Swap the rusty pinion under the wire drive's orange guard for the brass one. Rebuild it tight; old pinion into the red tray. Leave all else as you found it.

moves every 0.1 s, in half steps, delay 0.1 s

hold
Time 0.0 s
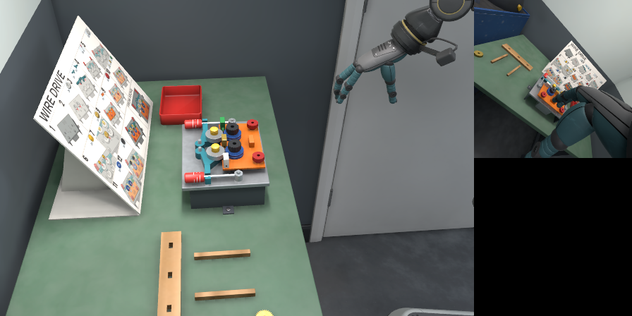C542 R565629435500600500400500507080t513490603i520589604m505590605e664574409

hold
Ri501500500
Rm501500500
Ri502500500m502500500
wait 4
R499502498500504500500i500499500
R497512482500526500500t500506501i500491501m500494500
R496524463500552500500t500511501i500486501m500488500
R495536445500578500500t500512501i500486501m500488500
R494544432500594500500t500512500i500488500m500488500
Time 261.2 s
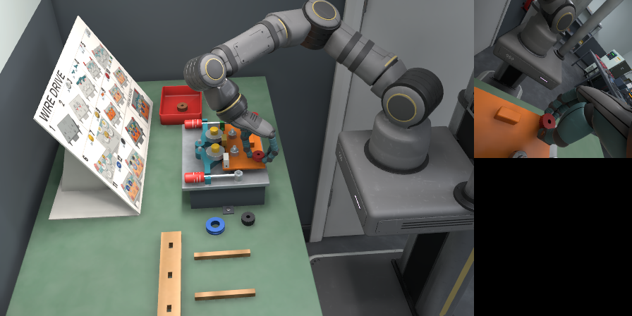C542 R515668439501600500595500468021t512522604i520555606m505555606e548621496

R499498502500636500500t502522493i498488496m499491496
R499498502500656500500t503518495i498489497m499492497
R500498500498664499500t504520493i498488496m499491496
R498498499498668499500
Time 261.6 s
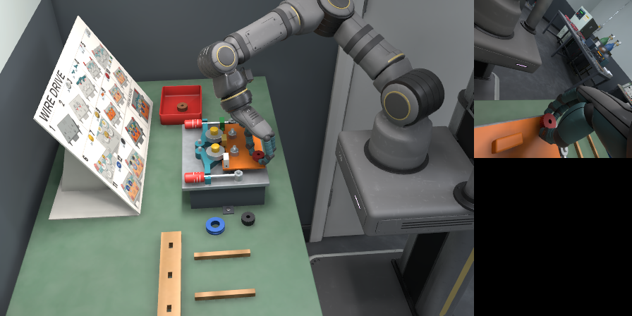C542 R515668439500600501554501416018t511524604i520554606m505554605e563614507

R498498499498668499500
R498498499498668501500m500492497
R500496500498664501500
R499498502498658501500
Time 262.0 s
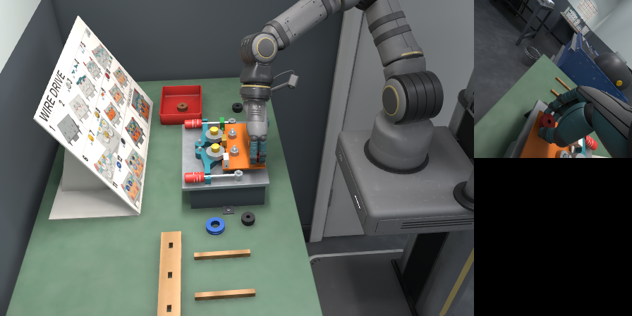C542 R515667439500600501468501405017t513523604i521554606m504553604e587597503

R499502502498644501500e607408347
R499508502498628499500e575438357
R500508500496616499500e551462375
R500508500496612499500e533476389
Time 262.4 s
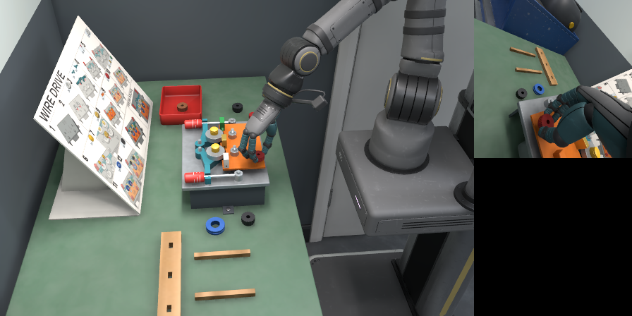C542 R515667439499600501412500453017t513524604i521554606m504554605e602584481

R498506499498614499500e514486406
R498506499500620500500
R498506499499632502500
R498504501501648502500
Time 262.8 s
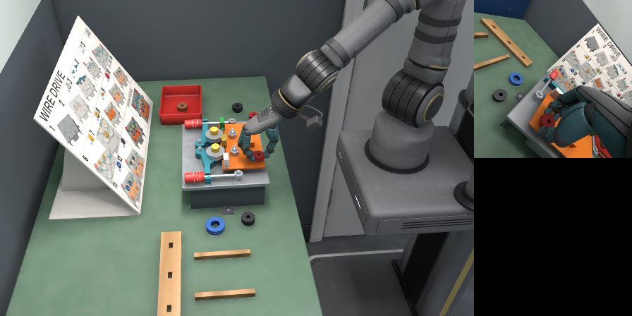C542 R515667439501600500401501512017t512524604i521554606m504554605e602583468

R498504501501660502500
R498504501501666502500
R500504500501668502500
R500504500502668501500
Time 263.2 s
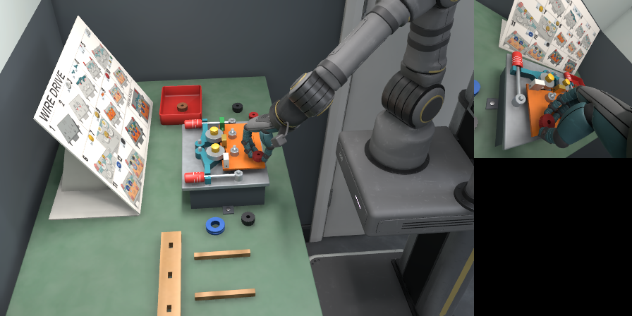C542 R515667439500600499442501581017t512523604i521553605m504553604e588584457

R500504500502668499500
R500504500503668497500
R500504500501668496500
R500502500501662498500
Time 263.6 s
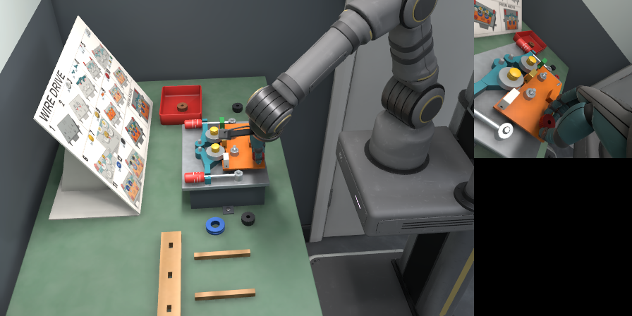C542 R515668439499600500527501596017t512523604i521553605m504553604e571590448

R500502500501622498500
R498502499501574498500
hold
hold
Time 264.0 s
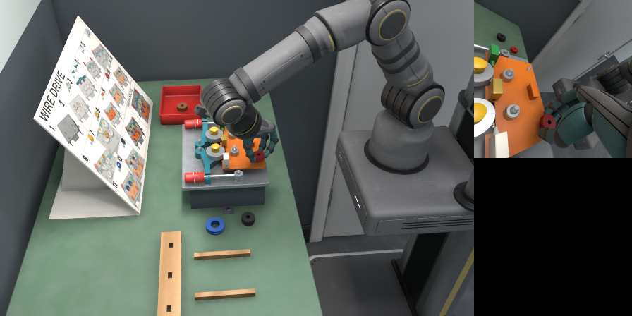C542 R515668439500600501578500562017t512523604i521553605m504553604e565594447

hold
hold
R498500501500500500500
hold
hold
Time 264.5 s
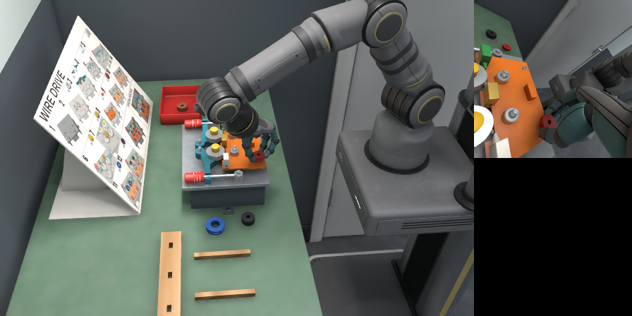C542 R515668439500600501580499560017t512523604i521553605m504554604e564595447

hold
R500502500t504519494m500494498
R500502500498492499500t502509498i499495499m500497499
R500502500496450499500t500499500i500501500m500501500
R500502500496402499500t500499500
R500502500498362499500t500498500i500502500m500502500
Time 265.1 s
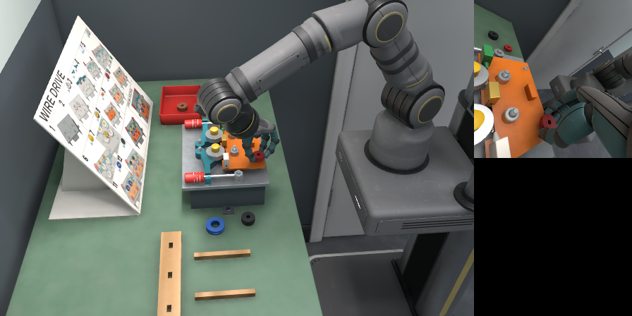C542 R515668439500600501573500568020t512522604i521554605m504555604e566593447

R501498498500344500500t500498500i500502500m500502500
R501496498502336501500t499497500i500504500m500504500
R501496498502332501500m500503500
R501496498502332501500t500498500i500504500
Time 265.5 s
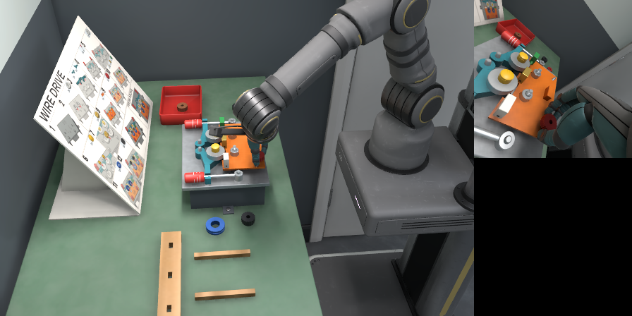C542 R515668439500600500501500600026t512519604i521557605m504558604e580586452

R500496500502332501500m501501500
R500496500502332501500t501500500m501502501
R502498501500334500500i499501500
R504498501500348500500
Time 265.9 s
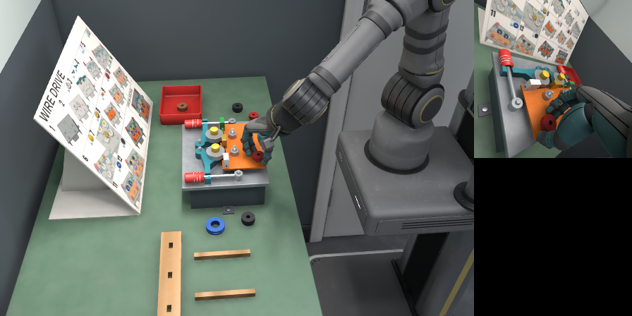C542 R515668439500600500423500563029t512518604i521560605m505560605e596582462

R502498501499362502500
R500496500499376504500
R498494501499384504500
R495492503499390504500
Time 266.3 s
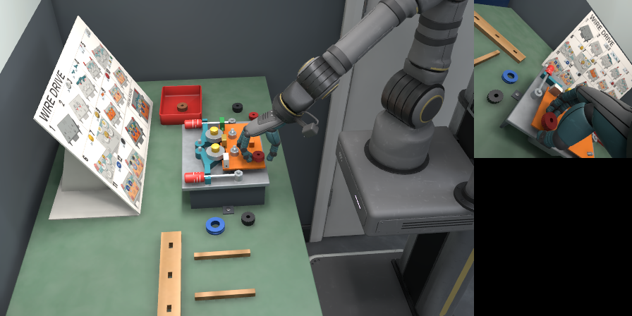C542 R516668439501600501400501494030t512518604i520560605m505560605e604583472

R493494504497390503500e457530625
R495498503498382501500
R498504501500370500500e403580668
R499510502501356498500
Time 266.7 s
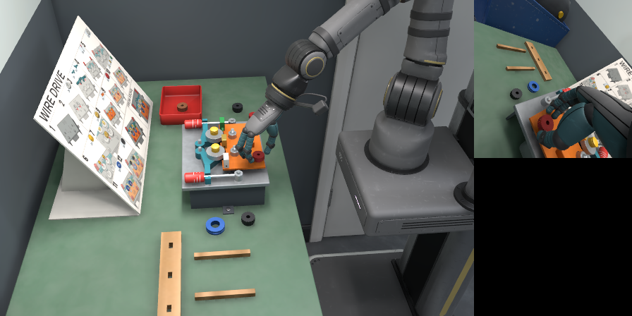C542 R515666439499600500421499439030t512518604i520560605m505560605e597589492

R500514500501344498500
R499514502501336498500
R500512500501334498500
R500510500501332498500
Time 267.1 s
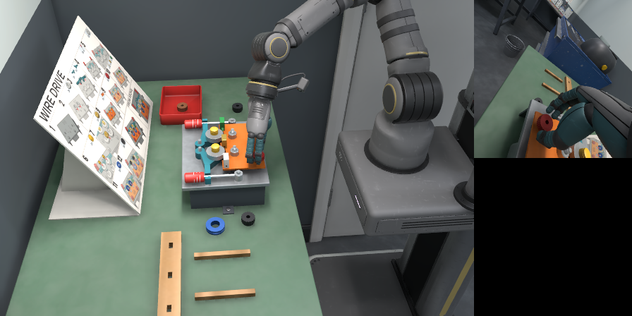C542 R515667439499600500490500400030t512518604i520560605m505561605e575608510

R500506500501332498500
R500502500501332498500
R500500500500334500500
R498498499500370500500e421522418
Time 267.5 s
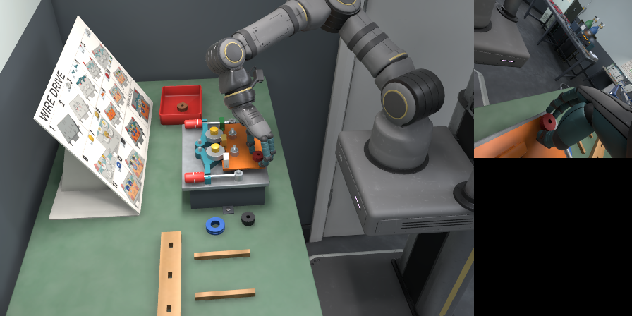C542 R515668439500600499572499430030t512518604i520560605m505561605e553620502

R498496499502418501500
hold
hold
hold
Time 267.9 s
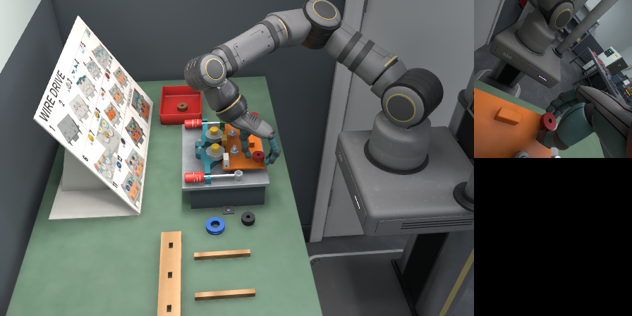C542 R515668439500600500595500469030t512518604i520560605m505561605e548621495

R499498502500498500500
hold
hold
Ri500499500m500499500
Rt500504500i500495500m500495500
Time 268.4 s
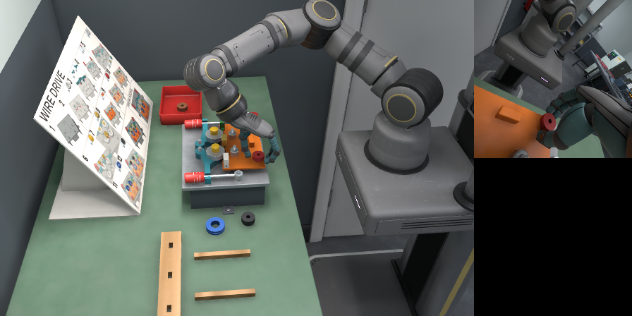C542 R515668439500600500596500471030t512518604i520560605m505560605e548621495

hold
Rt500504500i500495500m500495500
Rt500504500i500494500m500495500
R500500500500508500500i500499500m500499500
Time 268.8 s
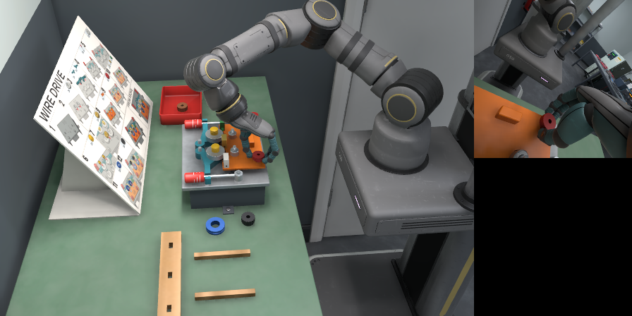C542 R515668439500600500596500471021t513522604i520556606m505556606e548621495

R500500500500550500500i500497499m500498499
R500500500500598500500t501510497i499494498m500495497
R499500502500636500500t502518495i498490497m500491496
R499498502500656500500t503518494
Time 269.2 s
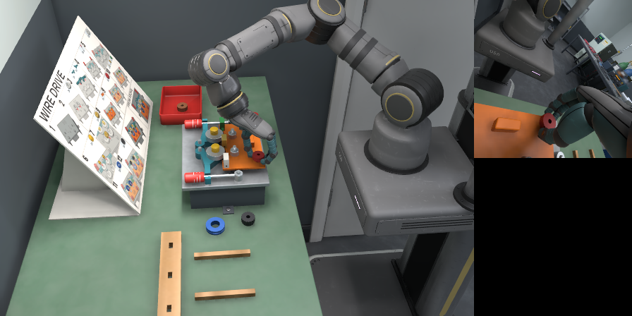C542 R515668439500600500578500437019t512523604i520555605m505554605e554618502

R499498502498664499500t503519494i498490497m500491497
R500498500498668499500
R500498500498668499500
R500498500498668501500
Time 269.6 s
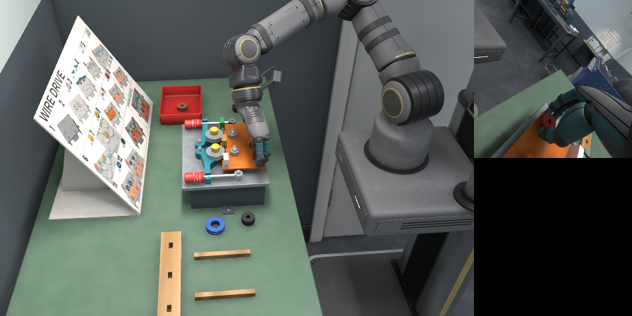C542 R515668439500600501501501400018t512523604i520554605m505554605e575606508

R500496500498664501500
R499498502498658501500
R499502502498644499500e605410347
R499508502498628499500e575440357
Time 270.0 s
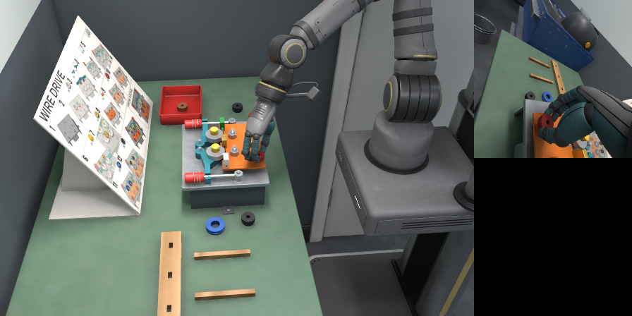C542 R515667439499600501426500433018t512523604i520554605m506554605e597588491

R500508500498616499500e551462375
R500508500498612499500
R500508500498614499500
R500506500498620501500
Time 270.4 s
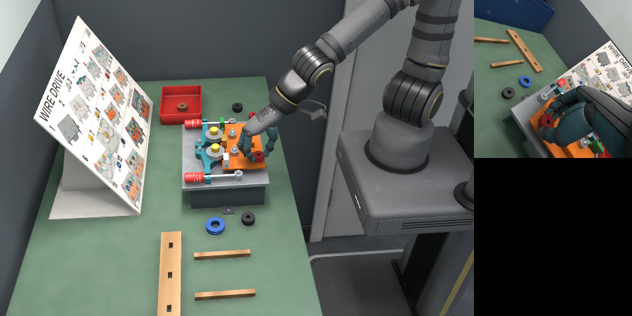C542 R515667439501600501401501488018t512524604i520555605m505554605e604583473

R498506499499632502500
R498504499499648502500
R498504499501660502500
R498504499501666502500
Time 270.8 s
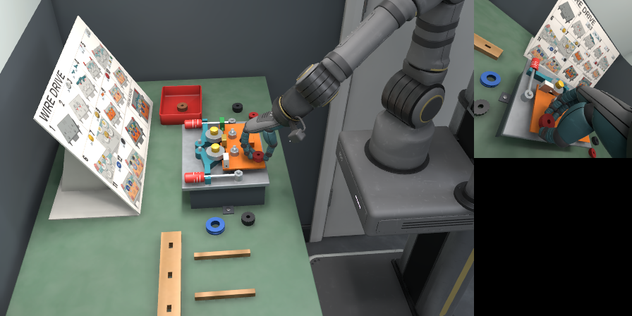C542 R515668439501600499419501558018t512523604i520554605m505554605e596582462

R500504500502668501500
R500504500502668501500
R500504500502668499500
R500504500502668499500
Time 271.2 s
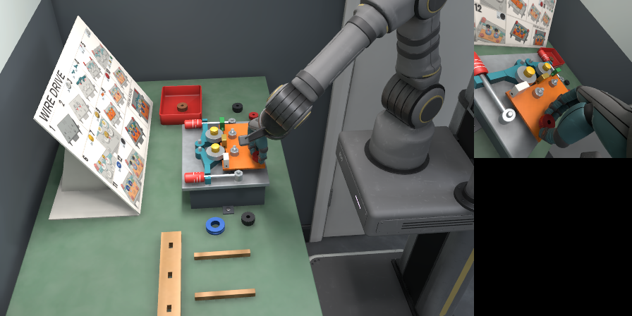C542 R515668439499600499494501600018t511523604i520554605m505554605e579586452

R500504500501668498500
R500504500501662498500
R498504499501622496500t505519493
R498504499501574496500
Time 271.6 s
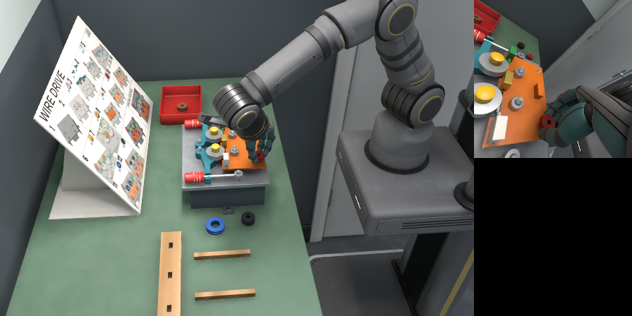C542 R515668439499600500570500571018t512523604i520554605m505554605e566593448

hold
hold
R498502499498504499500
hold
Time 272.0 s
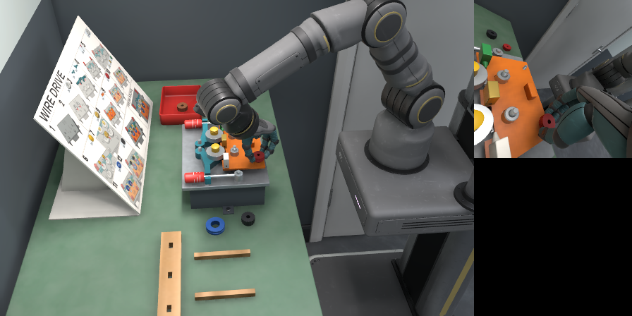C542 R515668439500600501580499560018t513523604i520554605m505554605e564595447

R498500501500500500500
hold
hold
hold
R499502502t503517495m499493498
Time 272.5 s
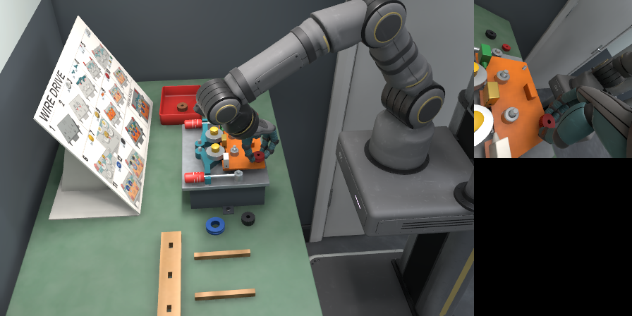C542 R515668439500600502580499560018t513523604i520554605m505554605e564595447

R499502502496492499500t501508498i500496499m500497499
R500504500496450499500t500499500i500501500m501500500
R500504500496402499500m501501500
R500502500498362499500t500499500i500502500m500502500
R498498499500344500500t500499500i500502500m500502500
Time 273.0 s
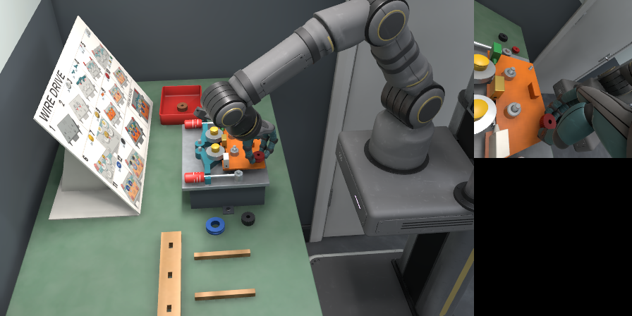C542 R515669439500600500560500580022t513521604i520555605m506555605e569592448

R500496500500336500500t500497500i500504500m500504500
R501496498500332500500t500497500
R501496498500332500500m500502500
R501496498502332501500t500499500i500502500m500501500
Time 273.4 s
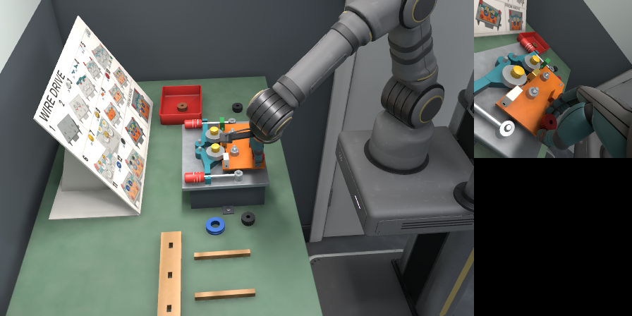C542 R515669439500600499479501598028t513518604i520559605m506559605e583585454

R502496501502332501500m500501500
R502498501500334500500
R504498501499348502500m500501500
R502498501499366502500
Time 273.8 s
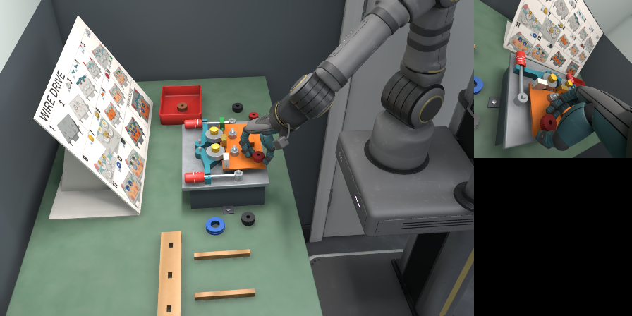C542 R515669439502600500411501545030t513518604i520560605m506560605e600582465

R500496500499380504500
R498494501497388503500t500500501
R495494503497392503500
R493494504497394503500e461524618
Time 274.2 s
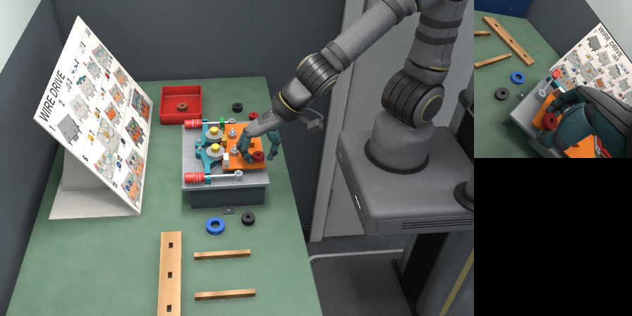C542 R516668439501600501402501481030t513518604i520560605m506560605e604583474

R495498503499386502500
R498502501500374500500e411572664
R499508502501360498500
R499512502501346498500
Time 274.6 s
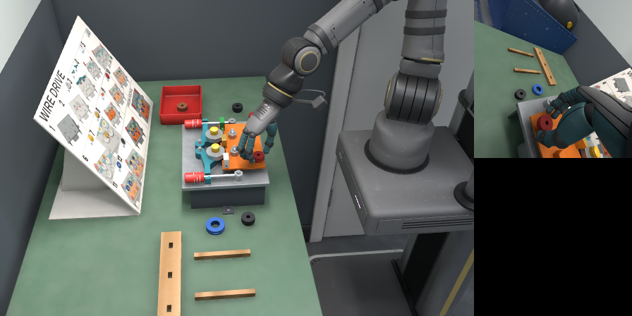C542 R515666439499600500431499428030t513518605i520561605m506560605e593592498

R499514502501338498500
R500514500501334498500
R500510500501334498500
R500506500501334498500
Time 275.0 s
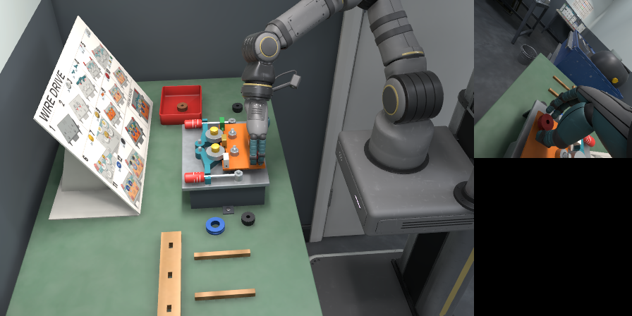C542 R515668439499600500508500400030t513518605i520561605m506560605e570611510

R499502502501334498500
R499500502500332500500
R498498499500360500500e412530415
R498498499500406500500
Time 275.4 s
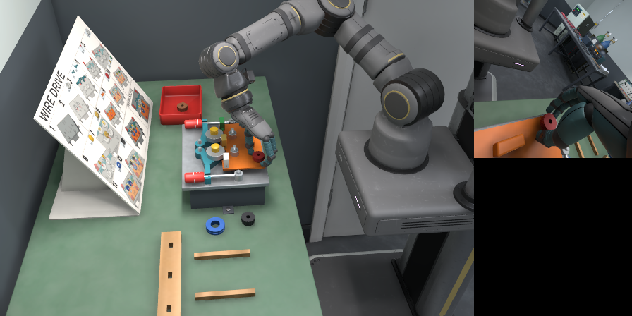C542 R515669439500600499583500443030t513518605i520561605m506560605e551621500

hold
hold
R499496502502494501500
hold
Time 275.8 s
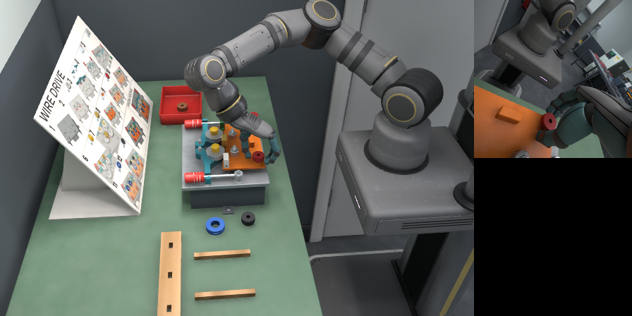C542 R515669439500600499595499470030t513518605i520561605m506560605e548621495

hold
hold
Rt500506500i500495500m500495500
hold
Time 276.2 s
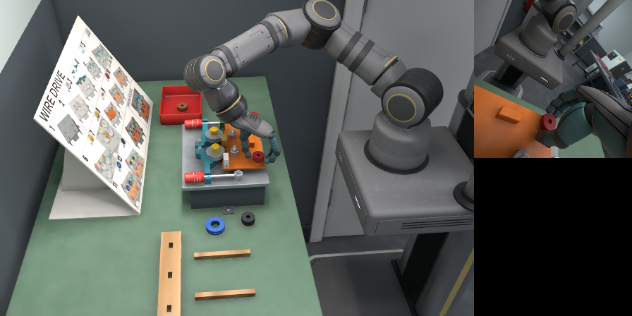C542 R515668439500600500596500471029t513518605i520560605m506560605e548621495

Rt500506500i500495500m500495500
Rt500506500i500495500m500495500
Rt500500499i500497500m499500500
R500500500500508500500t500509498i499496499m500496499
R500500500500550500500t501517495i499493498m500493497
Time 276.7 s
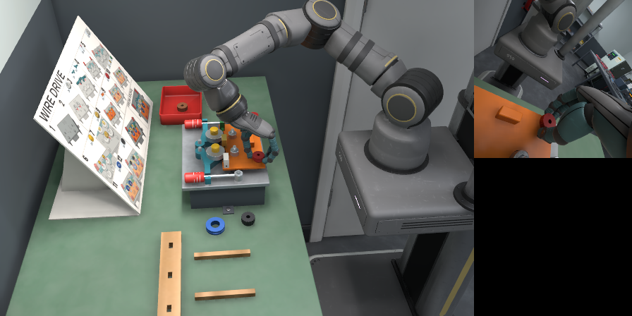C542 R515668439500600500595500470021t513522605i520555606m505556606e548621495

R500500500500598500500t502520493i499492497m500491496
R500498500500636500500t502516495i499493498m499494497
R500498500500656500500
R500498500498664499500t502517495i498493498m500493498
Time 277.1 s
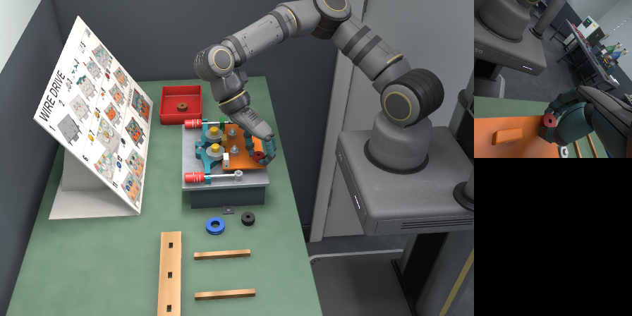C542 R515668439500600501563501422018t513524604i520555605m505555605e558616505

R500498500498666499500t502519493i498491497m500492497
R500498500498666501500t502521493i498490497
R498498499498666501500
R498498499498662501500m500491497
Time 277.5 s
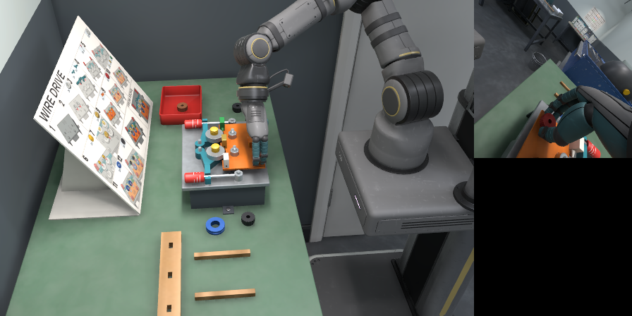C542 R515668439500600501479501402018t512524605i520555605m505555605e581601507

R498498499498658501500
R498502499498644501500e606410343
R498506499498630499500e578438354
R498506499496616499500
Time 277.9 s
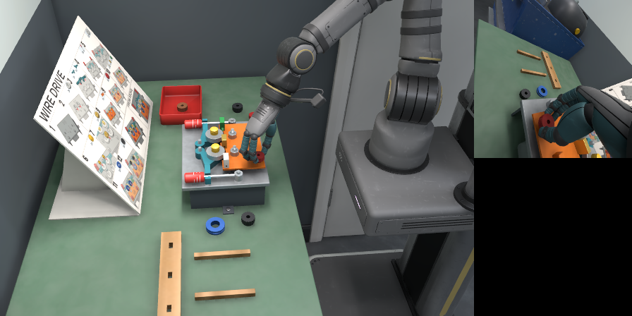C542 R515667439499600501415500447018t512524605i520555605m506555605e600586485

R498506499496612499500
R498506499498612499500
R498506499499616502500
R498504501499628502500
